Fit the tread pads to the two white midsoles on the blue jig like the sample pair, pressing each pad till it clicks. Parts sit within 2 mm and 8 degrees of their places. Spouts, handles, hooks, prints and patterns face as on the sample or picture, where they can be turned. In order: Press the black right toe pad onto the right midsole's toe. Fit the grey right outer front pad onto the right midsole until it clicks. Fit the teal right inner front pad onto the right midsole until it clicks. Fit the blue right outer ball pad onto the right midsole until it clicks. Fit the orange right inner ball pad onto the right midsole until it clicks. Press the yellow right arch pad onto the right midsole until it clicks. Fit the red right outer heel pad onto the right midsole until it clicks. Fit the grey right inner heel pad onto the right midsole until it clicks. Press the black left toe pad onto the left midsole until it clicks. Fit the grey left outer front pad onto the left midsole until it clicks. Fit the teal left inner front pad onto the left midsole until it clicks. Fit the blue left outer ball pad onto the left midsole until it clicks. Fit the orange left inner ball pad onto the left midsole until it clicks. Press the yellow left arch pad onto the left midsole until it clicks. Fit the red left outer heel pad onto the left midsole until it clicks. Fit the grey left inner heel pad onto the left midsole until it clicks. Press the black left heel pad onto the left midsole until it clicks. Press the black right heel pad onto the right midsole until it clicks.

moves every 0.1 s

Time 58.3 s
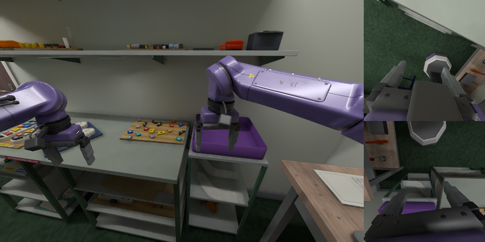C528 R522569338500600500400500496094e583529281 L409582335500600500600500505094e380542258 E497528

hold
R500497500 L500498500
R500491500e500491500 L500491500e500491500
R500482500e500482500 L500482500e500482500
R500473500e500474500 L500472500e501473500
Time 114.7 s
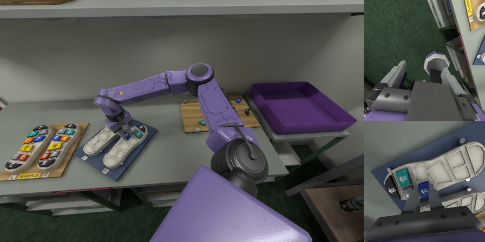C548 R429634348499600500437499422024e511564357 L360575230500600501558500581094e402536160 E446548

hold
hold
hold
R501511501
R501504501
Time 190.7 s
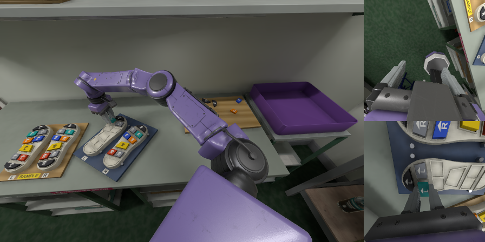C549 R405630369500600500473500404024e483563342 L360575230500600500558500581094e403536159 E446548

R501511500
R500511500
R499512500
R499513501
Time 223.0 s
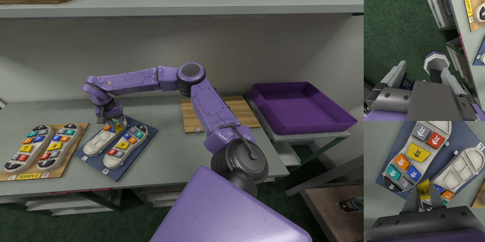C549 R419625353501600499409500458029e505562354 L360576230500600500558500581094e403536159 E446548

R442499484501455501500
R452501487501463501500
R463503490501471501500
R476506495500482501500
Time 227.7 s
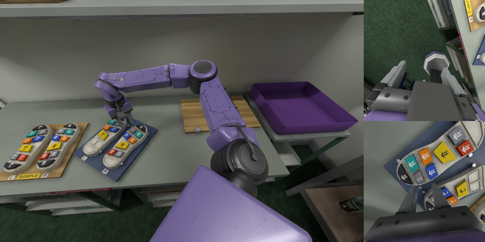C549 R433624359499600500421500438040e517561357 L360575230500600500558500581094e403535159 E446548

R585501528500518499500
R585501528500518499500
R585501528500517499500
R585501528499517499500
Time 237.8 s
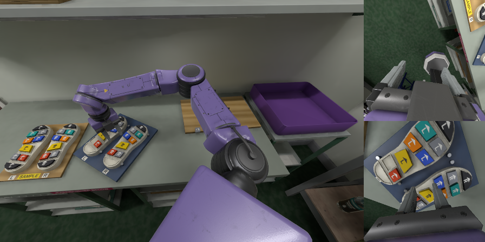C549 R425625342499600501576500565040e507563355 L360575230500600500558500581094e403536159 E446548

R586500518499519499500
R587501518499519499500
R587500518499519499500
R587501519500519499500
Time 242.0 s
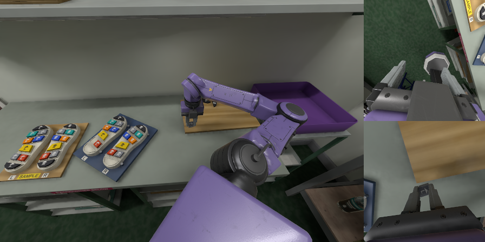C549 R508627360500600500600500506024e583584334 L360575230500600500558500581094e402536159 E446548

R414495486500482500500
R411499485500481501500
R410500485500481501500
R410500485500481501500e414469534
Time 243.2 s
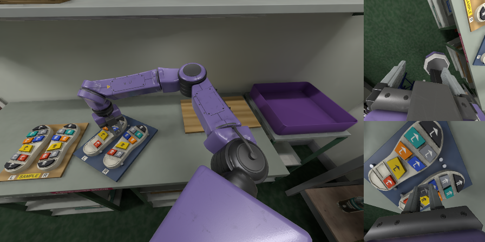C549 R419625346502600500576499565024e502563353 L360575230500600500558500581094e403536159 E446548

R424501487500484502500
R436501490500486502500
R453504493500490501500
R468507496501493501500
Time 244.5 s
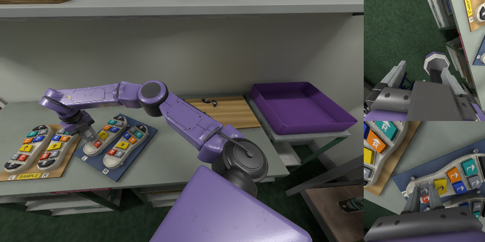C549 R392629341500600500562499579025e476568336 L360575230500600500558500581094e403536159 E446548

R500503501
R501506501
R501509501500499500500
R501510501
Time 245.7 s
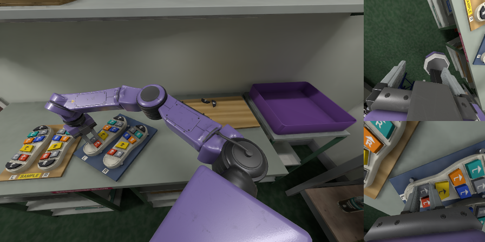C548 R391634343499600501561500579025e474571337 L360575231500600501558500581094e401536160 E446548

hold
R500511502
R500504501
R500501501
R500500501500500500510
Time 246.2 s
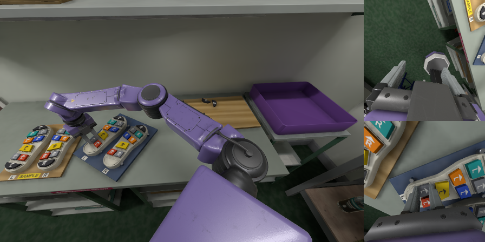C549 R392634342500600500561500579025e475570336 L360575230500600501558500581094e402536160 E446548

R500500501500500500506
hold
hold
R501498500
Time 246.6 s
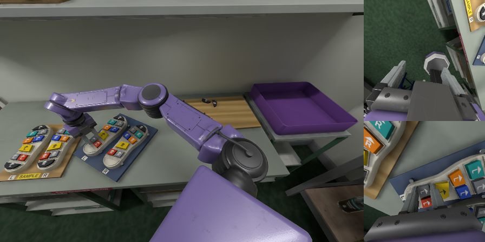C549 R392634342500600500562500579031e476570336 L360575230500600500558500581094e403536159 E446548

R501495500
R501491500
R504483502
R509476505
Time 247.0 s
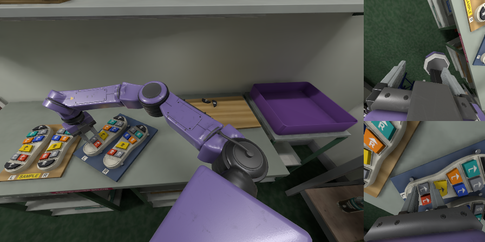C549 R393630342500600500561500579031e476569336 L360575230500600500558500581094e403536159 E446548

R524477513
R539483522500500500507
R556492531
R567496538
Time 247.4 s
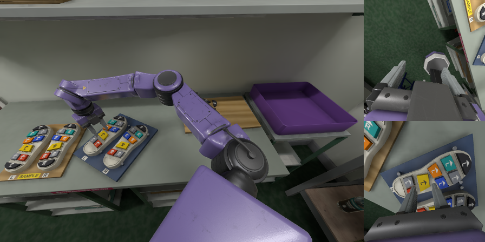C549 R405625349499600501561500579038e487564345 L360575230500600501558500581094e403536159 E446548

R574499541499499499500
R577500542
R578500542
R578501542500499499500
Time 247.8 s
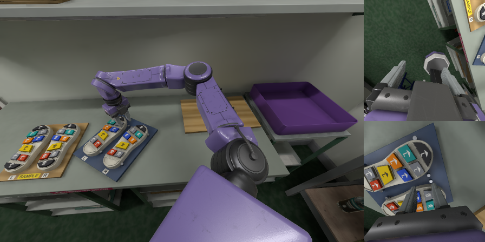C549 R430625363499600500561500579038e510562356 L360575230500600500558500581094e403536159 E446548

R578501542e573507511
R578501542
R577501542
R577500543
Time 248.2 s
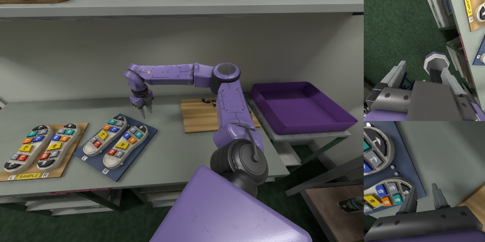C549 R454625376499600500560500580038e534564358 L360575230500600500558500581094e403536159 E446548

R577501543500499499500
R578501543
R578501542
R578501542
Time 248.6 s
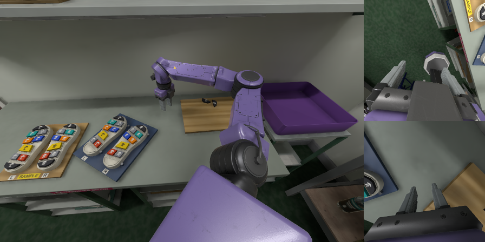C549 R476625389499600501560500580038e553569355 L360575230500600500558500581094e403536159 E446548

R577501542
R577501543500499499500
R577501543
R578501543
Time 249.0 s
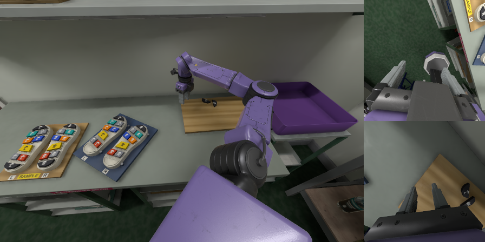C549 R503625404499600500559500581038e566576349 L360575230500600501558500581094e403536159 E446548

R576501542
R572503540
R563509535500499499500
R553515528
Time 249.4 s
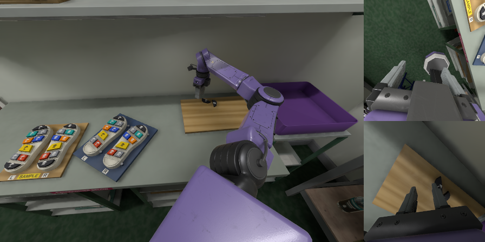C549 R525626416499600500559501581038e570579346 L360575230500600501558500581094e402536159 E446548

R539520521
R526521514
R514518508
R506515503
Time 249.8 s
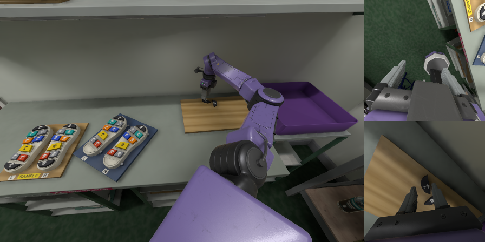C549 R534633421500600500558500581038e571580346 L360575230500600500558500581094e403536159 E446548

R502509501
R501506500
hold
hold
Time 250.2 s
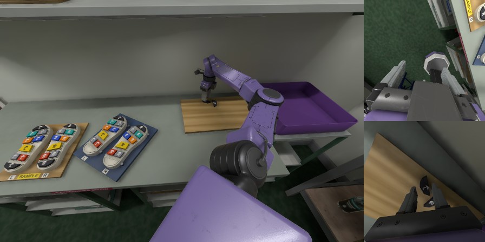C549 R534635421500600500558500581038e571580345 L360575230500600500558500581094e403536159 E446548

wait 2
R500503500
R500507499
R501512499
R501514499
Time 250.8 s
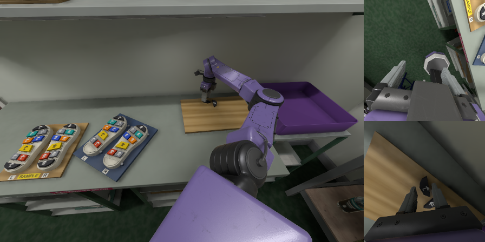C549 R534637421500600500558500581038e571581345 L360575230500600500558500581094e403536159 E446548

R501512500
R500509500500500500491
hold
hold
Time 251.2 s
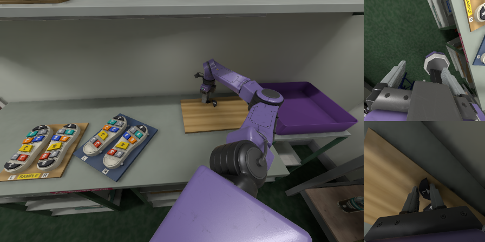C549 R534640421500600500558500581029e571581345 L360575230500600500558500581094e403536159 E446548

hold
R500500500500500500471
hold
hold
R500496500
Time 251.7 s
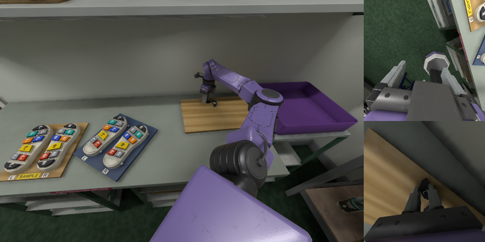C549 R534640421500600500558500581023e571581345 L360575230500600500558500581094e403536159 E446548

R500491499
R497478497
R491467494
R476461485
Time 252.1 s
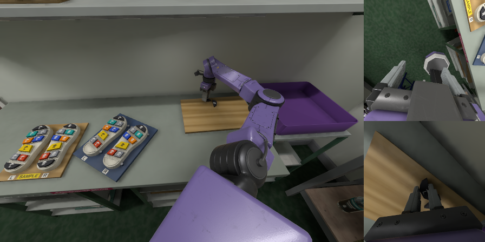C549 R533635420500600500558500581023e572581345 L360575230500600500558500581094e402536159 E446548

R459464475
R443475464
R432486458500501500500
R426494454
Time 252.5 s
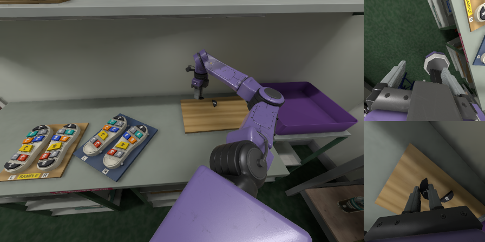C549 R518625410500600501558499581023e571580346 L360575230500600500558500581094e403535159 E446548

R424498452
R423500451
R423501451499501501500
R423501451
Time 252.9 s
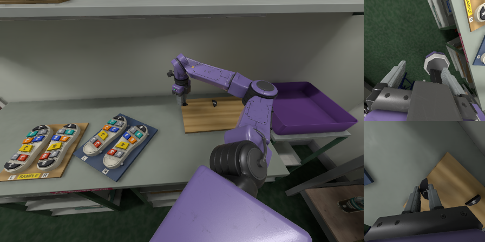C549 R493625395501600501559499581023e564574350 L360575230500600500558500581094e403535159 E446548

R423501451e456479519
R423501451
R422501451
R422501451499501501500
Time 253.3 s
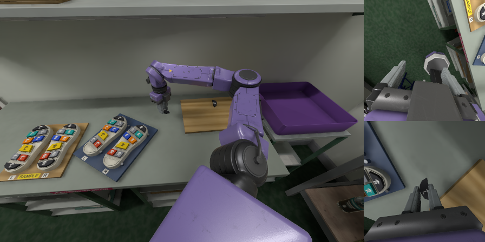C549 R469625380501600501560499580023e549567356 L360575230500600500558500581094e403536159 E446548

R422501451
R422501451
R422500451
R422500451
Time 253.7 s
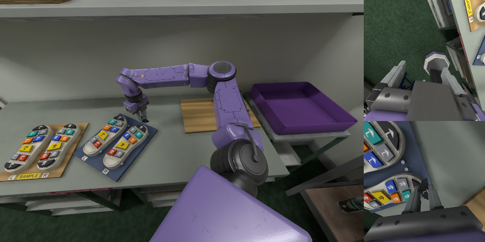C549 R444625364501600500560499580023e527562358 L360575230500600500558500581094e403536159 E446548

R422500451500501501500
R422501451
R422501451
R423501452
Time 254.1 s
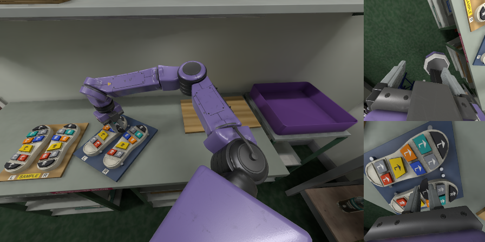C549 R419625349501600500561499579023e502561353 L360575230500600500558500581094e403536159 E446548

R426501454
R434501458500501501500
R444501464
R459504474
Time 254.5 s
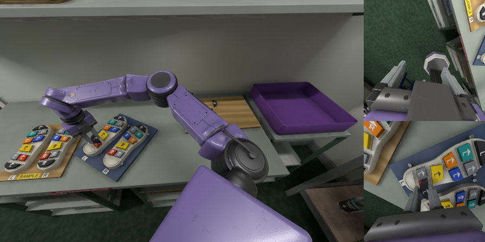C549 R398625335502600500562499579023e481563340 L360575230500600500558500581094e403536159 E446548

R472506483
R484509491
R492510496
R497509499500500501500
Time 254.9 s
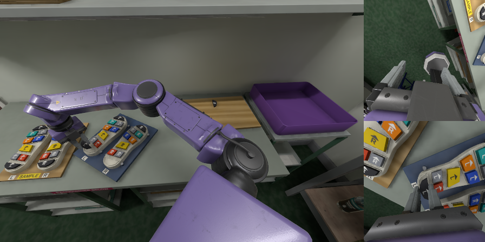C549 R390628331501600500562499579023e474565333 L360575230500600500558500581094e403536159 E446548

R499506500
R500504500
hold
hold
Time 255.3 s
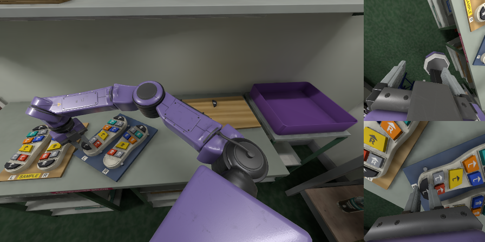C549 R390629330500600500562500579023e474566333 L360575230500600500558500581094e403536159 E446548

hold
R501503501
R502506501
R502509501
R501510500
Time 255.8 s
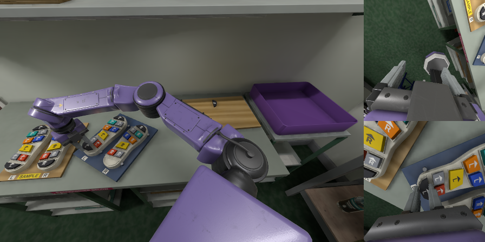C549 R390631331500600500562500579023e474567334 L360575230500600500558500581094e403536159 E446548

R500511500
R500511500
R499513501
R500515501
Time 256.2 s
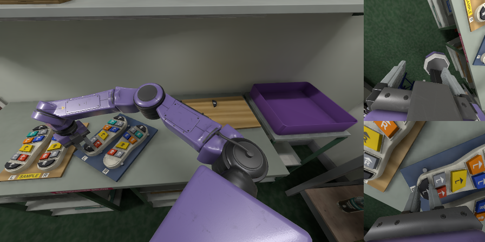C549 R390633331500600500562500579024e473568334 L360575230500600501558500581094e402536160 E446548

R499518502
R499521502
hold
hold
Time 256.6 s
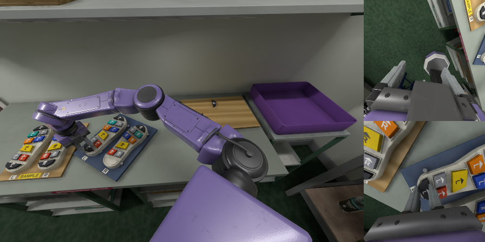C548 R389634332499600501562500578024e472569334 L360575231500600501558500581094e401536160 E446548

hold
hold
R500511502
R501504501
R501501501
